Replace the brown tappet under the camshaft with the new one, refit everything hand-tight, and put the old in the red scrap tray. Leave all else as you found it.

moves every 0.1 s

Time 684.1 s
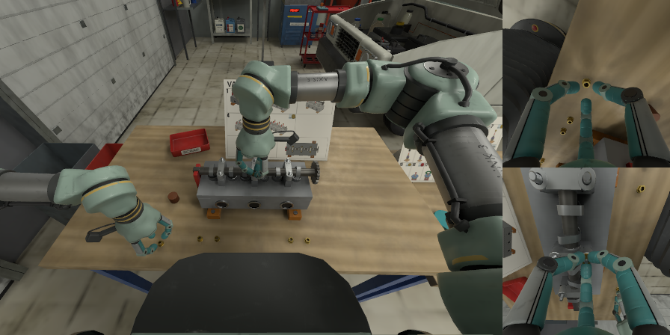C548 R499604337500600500450500413007t500489646i510505646m490506646e568541322 L431634300501600500415501553024t500520647i517490646m483490647e366555281 E500548

R501498499500552500500
R501498499500545500500
R501498499500539500500
R501498498500532500500
R501498498500527500500i473489480m522482482
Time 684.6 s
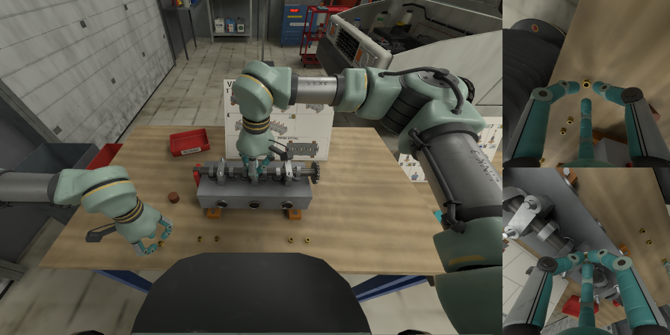C548 R499604337500600500404500472007t500489646i511504646m491508646e568545323 L431634300501600500415501553024t500520647i517490646m483490647e366555281 E500548

R501498498500520500500
R501498498500515500500
R501498498501509500500
Ri471491480m520480482
hold
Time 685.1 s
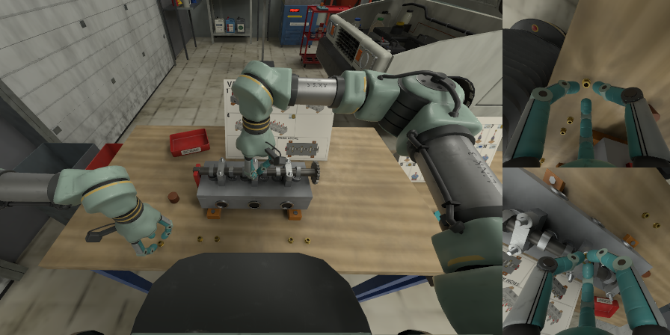C548 R500604337500600500400500493007t500489646i511503646m492508646e568546323 L431634300501600500415501553024t500520647i517490646m483490647e366555281 E500548

hold
L501506499500501501500
Rt501520488i471492480m519478482 L501513499
L501518499
L501517499
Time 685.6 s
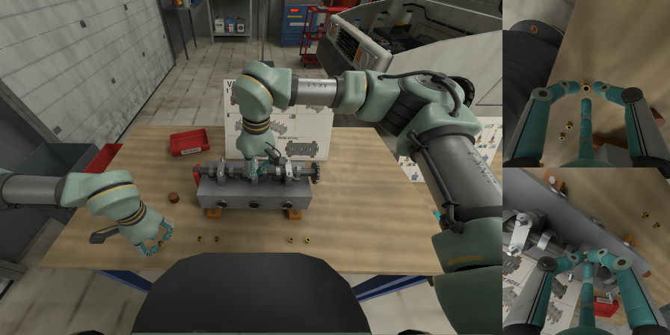C548 R499604337500600500400500493007t500489646i511504646m491508646e568546323 L431638300500600500416500554024t500520647i517490646m483490647e367557282 E500548

Rt501520488i470493480 L501511499
hold
hold
hold
Rt500510495i485495492m511490492 Lt500494500i496502500m504503500
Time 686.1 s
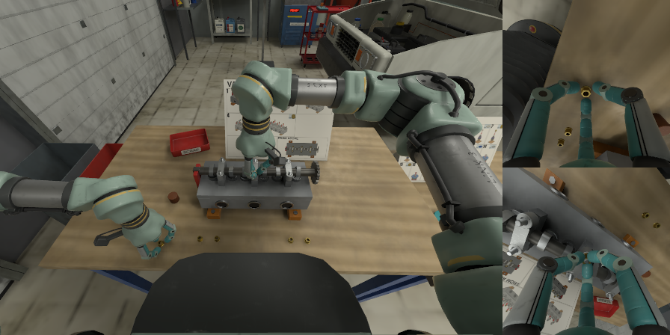C548 R499604337500600500400500493007t500489646i511504646m491507646e568546323 L431641300500600500416500554023t500520647i517490646m483490647e367559283 E500548

R501498499500500501500t500499500i500499500m501500500
R501498499500499501500t500499500i501501500m499501500 Lt500494500i496502500m505503500
R501497498t500498500i502502500m498501500 Lt500494500i496502500m505503500
R501491498500499500500t500497499i502502499m497501499 Lt500495500i496502500m505503500
R502483498500498500500t500494500i505504500m494502500 Lt500494500i496503500m505503500
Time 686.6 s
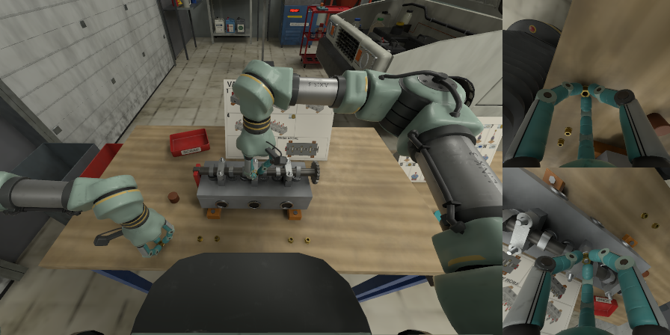C548 R499603337500600500400500492013t500485646i514506647m488509646e569546323 L431641300500600500416500554011t500512647i513492647m488493647e367559283 E500548

R506477497500493500500i504504500m494501500 L501498498t500497498i497502498m504502498
R512477494500484500500 L501496498t500494496i492505495m508505495
R520484489500469500500 L501490498t500490494i488507492m513508491
R527491485500454500500 L502480500
R532499483500444500500 L507468504501498500500t500490495
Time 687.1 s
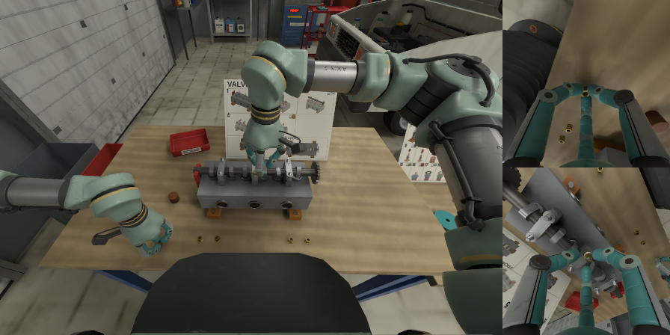C548 R505596334500600500408500461024t500480647i517510647m483510646e575539321 L431638300500600500416500554008t500511647i511493646m490494646e367557283 E500548

R533502483500439500500 L515457509501494500500e508477511
R532506483500438499500 L528450518500489500500m512506493e519472526
R531507483500438500500 L539447526500484500500e532470538
R531508484500438500500 L548448533500481500500
R532509484500437500500 L553452536500480500500
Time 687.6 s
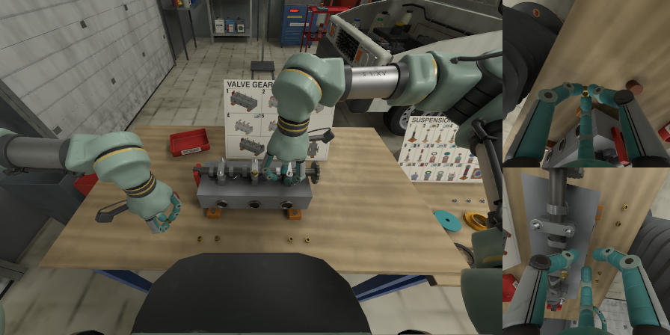C548 R518599327500600500476500403024t500480647i517510647m483510646e588536315 L442618309500600501408500539008t500511647i511493646m490494646e375546294 E500548

R531509483500437500500 L557456538499479500500
R531510483500437500500 L558459539500479500500
R530510483500438500500 L559462540500479500500
R530511483500438500500 L560465541500479500500
R529512483500438500500 L561469541500479499500
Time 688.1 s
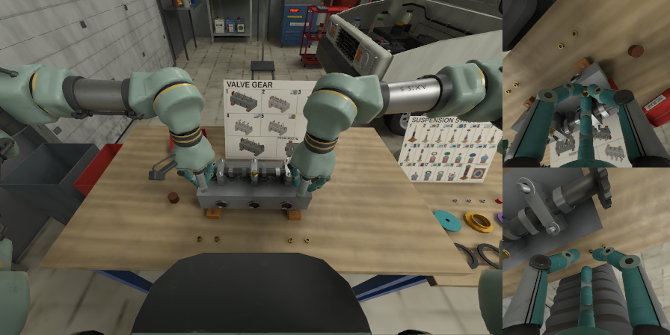C548 R531603321500600500564500423024t500480647i517510647m483510646e600534308 L467601327499600500400499508008t500511647i511493646m490494646e399537311 E500548

R529512484500437500500 L562472542501479499500
R528512484500437500500 L561478542501479499500
R528513484501437500500 L559485541501480500500
R528514484500437500500 L550497535501481500500
R528514484500437500500 L539508528501484500500
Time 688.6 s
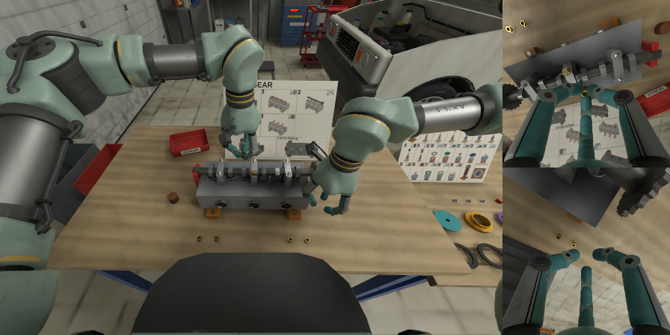C548 R544610314499600500600501507024t500480647i517510647m483510646e611535300 L493593345500600499403499477008t500511647i511493646m490494646e427533320 E500548

R527514484500438499500e520499480 L523516517501488499500
R526514484501438499500e519498479 L511517508
R525514485501439500500 L502512502501497499500
R525515485500441500500 Lm511508493
R523514486500453500500
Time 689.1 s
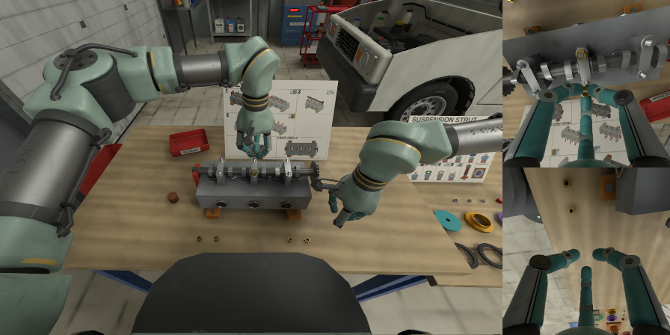C548 R556616308499600500554500584024t500480647i517510647m483510646e620534290 L499598350500600500406500466008t500511647i511493646m490494646e434538322 E500548

R519512489500467499500
R511507493500482500500
hold
hold
hold
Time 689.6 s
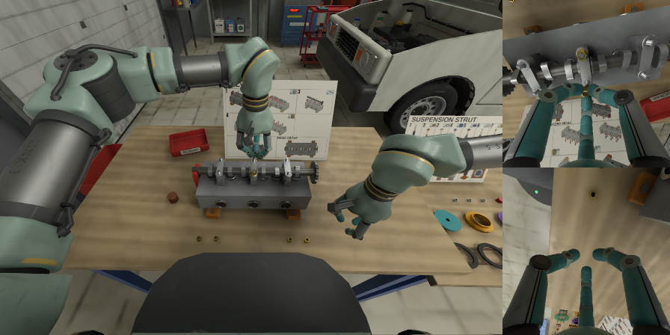C548 R561620305499600500527500596024t500480647i517510647m483510646e624536285 L499598350500600500406500466008t500511647i511493646m489495646e434538322 E500548

hold
hold
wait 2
R498498499
hold
hold
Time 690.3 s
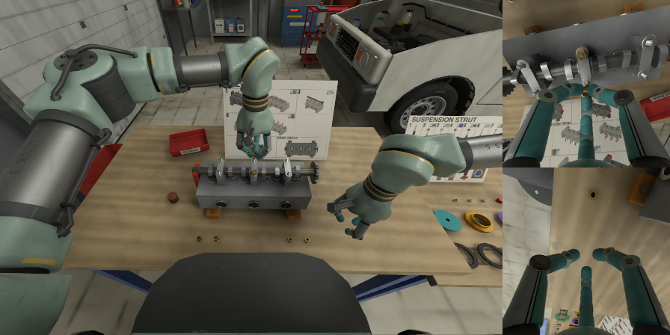C548 R561620305499600500527500596024t500480647i517510647m483510646e624536286 L499598350500600500406500466008t500511647i511493646m489495646e434538322 E500548

Lm512506493
hold
hold
L497504498
L496509498
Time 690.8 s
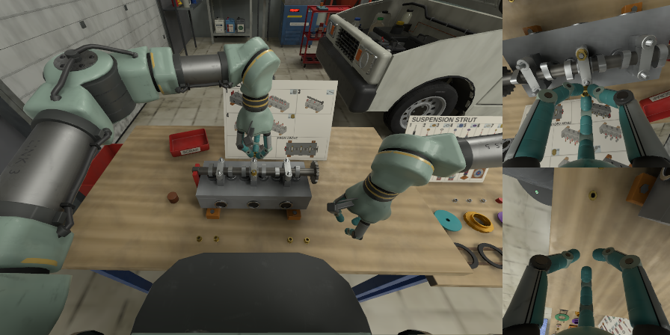C548 R561620305499600500527500596024t500480647i517510647m483510646e624536286 L499599350500600500406500466008t500511647i511493646m490494646e434538322 E500548

L496512498
L497510499
L498505499500501500500
L499502499500504500500
L499499498500508500500
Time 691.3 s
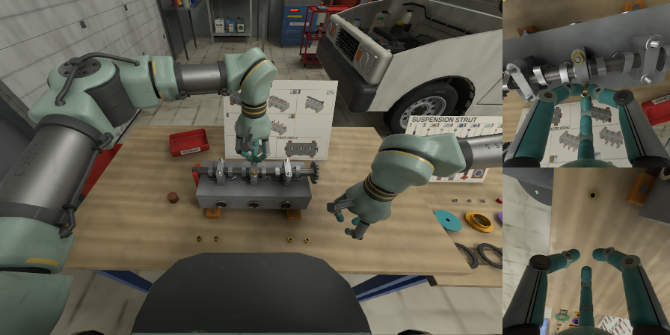C548 R561620305499600500527500596024t500480647i517510647m483510646e624536285 L498603350500600500405500468008t500510647i511493646m490494646e433541323 E500548

L499499498500513500500
L499499498500522500500
L499499498500532500500
L499499498500545500500i490508494
L499499498500556500500
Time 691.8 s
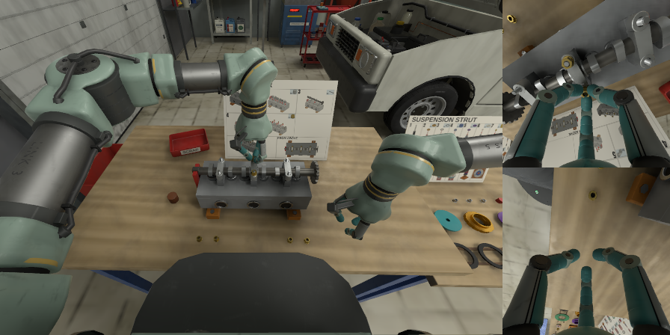C548 R561620305499600500527500596024t500480647i517510647m483510646e624536285 L498603350500600500400500505008t500510646i511492646m489494647e433539322 E500548

L499499498500562500500
L499499498500564500500
L499499498500564500500
L499499498500565500500
L498499497500565500500i492508495m514505493
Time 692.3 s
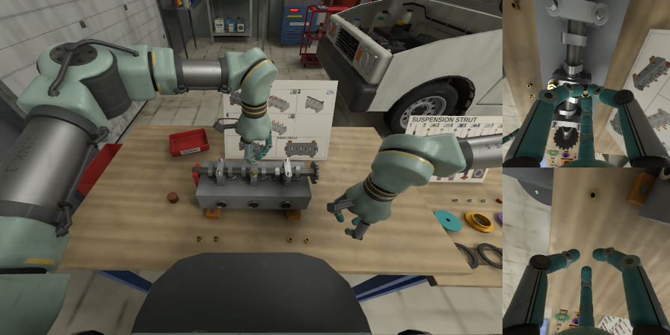C548 R561620305499600500527500596024t500480647i517510647m483510646e624536285 L498603350500600500437500578008t500511647i510493646m489495647e434535322 E500548

L498499497500565500500
L498499497500565500500
L498499497500564500500
L498499497500564500500
L497499498500564500500
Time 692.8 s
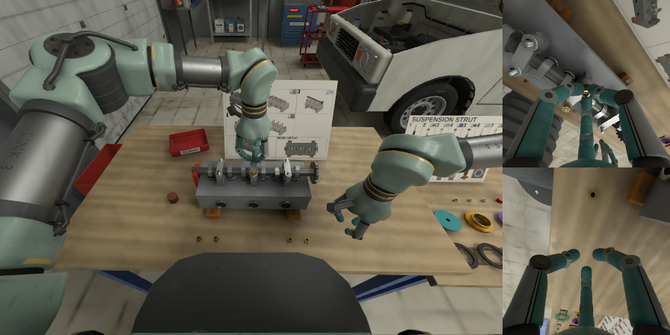C548 R561620305499600500527500596024t500480647i517510647m483510646e623536285 L498603350500600500538500592008t500511647i511494646m489495646e434532321 E500548

L497499498500565500500
L497499498500565500500
L497500498500565501500
L497500498501565501500
L497499499501565500500
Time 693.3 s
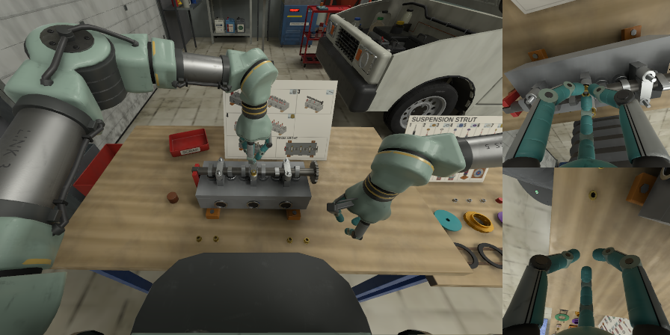C548 R560620305499600500527500596024t500480647i517510647m483510646e623536286 L498603350500600500598500520008t500512647i512495646m490495646e435530320 E500548

L497499499500564500500
L497499499500564500500t500489494i490505495m511505494
L497500499500564501500
L498500499500565500500
L498499500500565500500
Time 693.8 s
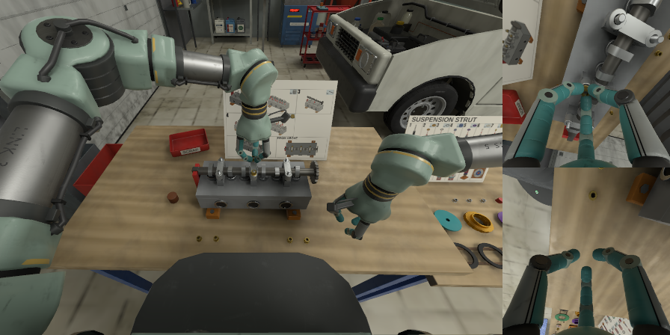C548 R561620305499600500527500596024t500480647i517510647m483510646e623536286 L498603350500600500572500431008t500511646i512494646m490494646e435528320 E500548

L498499500500565500500i489506494m510506494
L498499500500565500500
R499499499 L498499499501564500500
L498499499500561500500
L498499499500543500500
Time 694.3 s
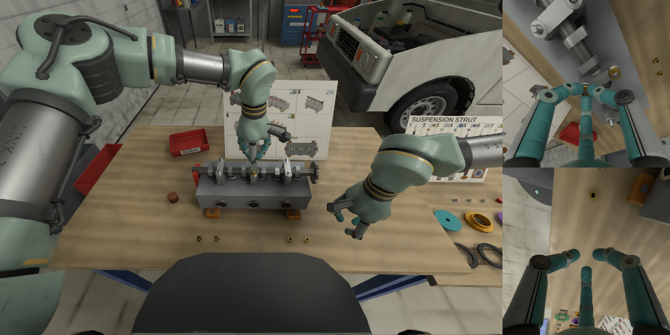C548 R561620305499600500527500596024t500480647i517510647m483510646e623536286 L498603350500600500484500401008t500511646i512494646m490494646e436527320 E500548

hold
L499499499500507500500
hold
hold
L499499499501497500500t500492496i492505495m508505495
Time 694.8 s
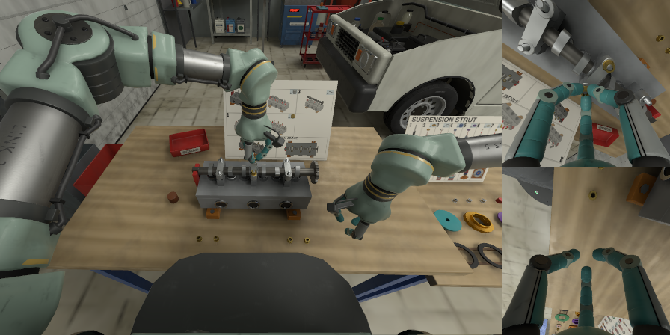C548 R561620305499600500527500596024t500480647i517510647m483510646e624536286 L498603350500600500465500406008t500511646i512494646m490494646e436527320 E500548

L499499499501493500500t500497499i497502499m503502499
L499499499500484500500t500501500i501500500m499500500
L499499499500474500500t500502500i502499500m498499500
L499500499500458500500t500503500i503498500m497498500
L499499499500444500500t500504500i503497500m496498500
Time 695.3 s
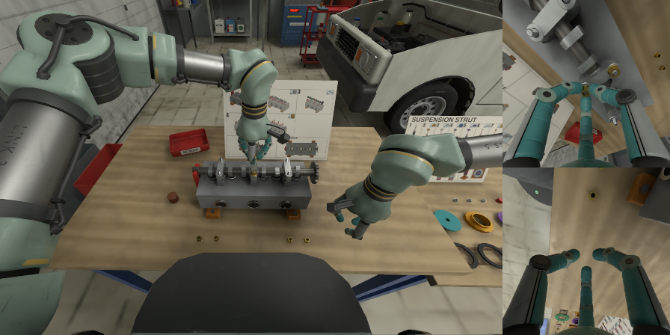C548 R561620305499600500527500596024t500480647i517510647m483510646e624536286 L498603350500600500493500400013t500514647i514493646m488493647e436527320 E500548

L499499498500435500500t500505500i503497500
L499498498500432499500i501499500
L499499498500431499500
L498499499500431500500m499499500
L498499499500431500500
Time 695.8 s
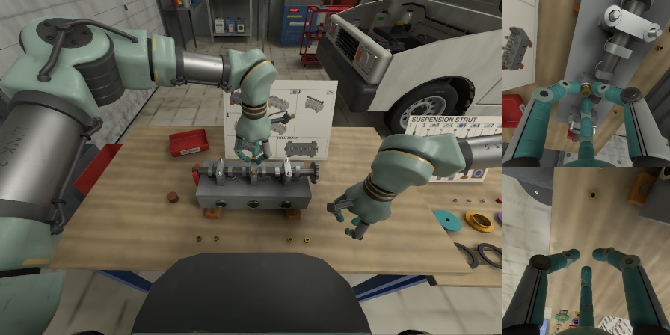C548 R561620305499600500527500596024t500480647i517510647m483510646e624536286 L498603350500600500580500440021t500518647i516491646m485491647e436529320 E500548

L499499499500431500500
L499499498501431500500
L499499498500431500500
L499498499500431500500
L499499499500430500500
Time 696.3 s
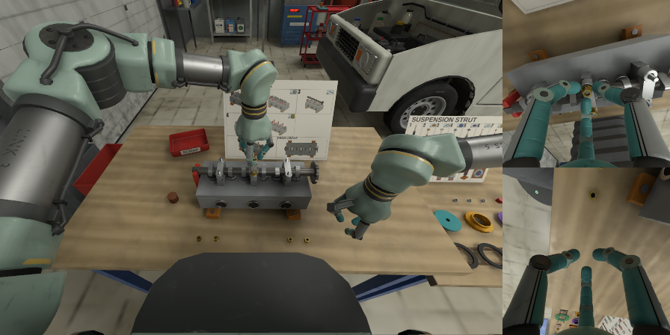C548 R561620305499600500527500596024t500480647i517510647m483510646e624536286 L498603350500600500592500539021t500518647i516491646m484491647e435530321 E500548

L499499499500430500500
L499499499501431500500
L499499499501431500500
L499499498500431500500
L499499498500431499500
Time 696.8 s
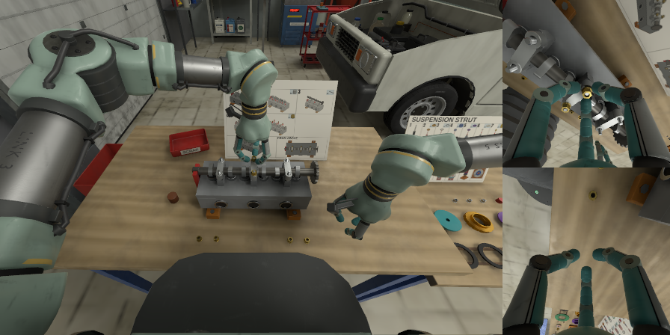C548 R561620305499600500527500596024t500480647i517510647m483510646e624536286 L498603350500600500513500599021t500519647i516491646m484490647e435532321 E500548

L499498499500431499500
L499498499500431500500
L499499499500430500500e500513503
L499499498500430500500
L499499498500431500500
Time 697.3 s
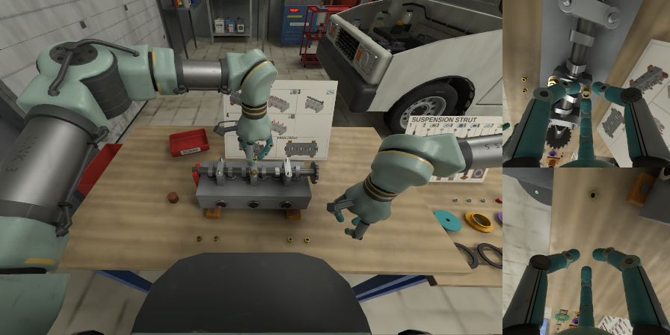C548 R561620305499600500527500596024t500480647i517510647m483510646e624536286 L498603350500600500421500561021t500519647i516491646m484490647e434536322 E500548

L498499499500431500500
L499499499500435500500
L499499499500454500500
L499499499500476500500
hold
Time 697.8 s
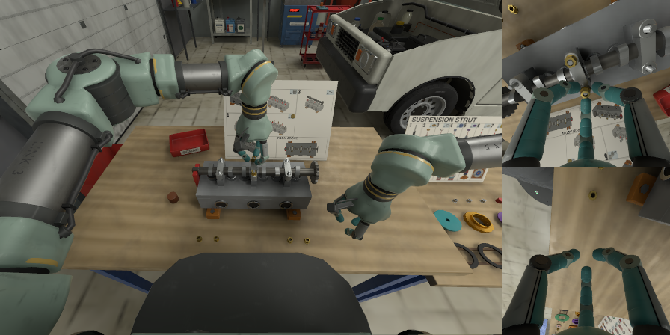C548 R561620305499600500527500596024t500480647i517510647m483510646e624536286 L498603350500600500401500487021t500519647i516491646m484490647e433539322 E500548

hold
hold
L500497499500502499500t500495500i496502500m504502500
L500496499501505499500m504503500
L500496499501512500500t500494500i496502500m505503500
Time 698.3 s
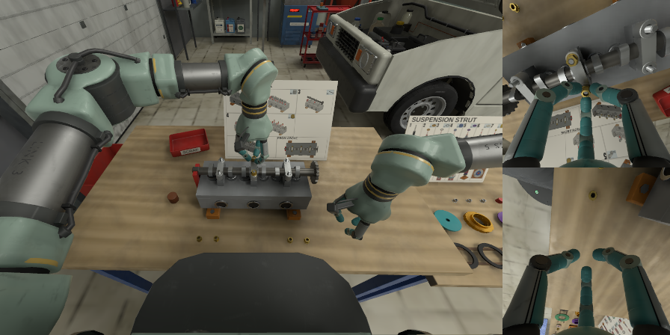C548 R561620305499600500527500596024t500480647i517510647m483510646e624536286 L498603350500600500401500487014t500514647i513492647m487492647e433539322 E500548

L500498498500521500500t500494500i496502500m505503500
L500499498500534500500t500494500i496502500m505503500
L499499499500545500500t500500499i498501500m501500499
L499499499500555500500t500495497i496503497m506503496
L499499499500561500500t500491495i491506494m511506493
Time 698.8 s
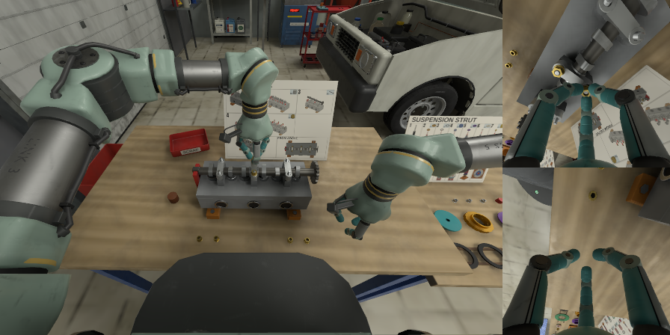C548 R561620305499600500527500596024t500480647i517510647m483510646e624536286 L498603350500600500411500545010t500512647i511493647m488494647e434537322 E500548

L499499499500564500500t500488494i488508492m515507492
L499499498501565500500m514507492
L499499498501566500500m513507493
L499498498500566500500
L499498498500565500500
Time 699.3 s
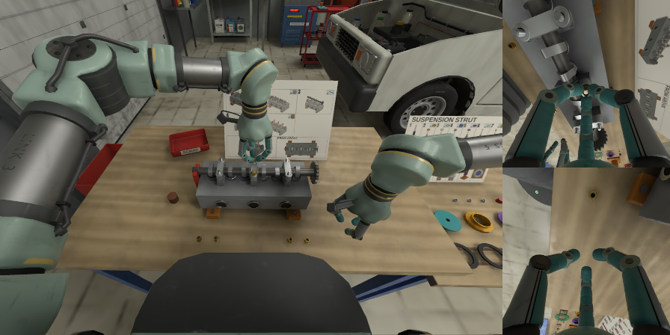C548 R561620305499600500527500596024t500480647i517510647m483510646e624536286 L498603350500600500488500599008t500511647i511494646m489494647e434533321 E500548

L499498498500565500500
L499498498500565500500
L499498498500566500500
L499498498501565500500
L499499498501565500500
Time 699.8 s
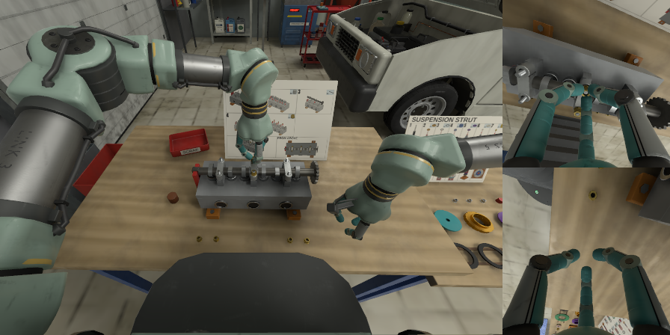C548 R561620305499600500527500596024t500480647i517510647m483510646e624536285 L499603350500600500575500566008t500511647i511494646m490494647e435531321 E500548

L499499498501565500500
L499498499500566500500
L498498499500566500500
L498498499500565500500
L498499499501565500500
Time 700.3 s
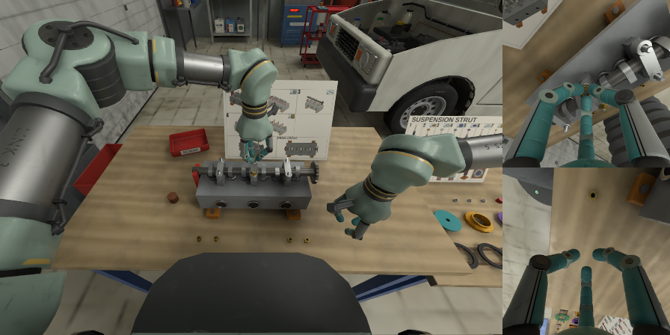C548 R561620305499600500527500596024t500480647i517510647m483510646e624536286 L499603350500600500597500474008t500511647i511494646m489494647e435529320 E500548

L499499499501565500500
L499499499500566500500
L499499499500566501500
L499499499500565500500
L499498499501565500500
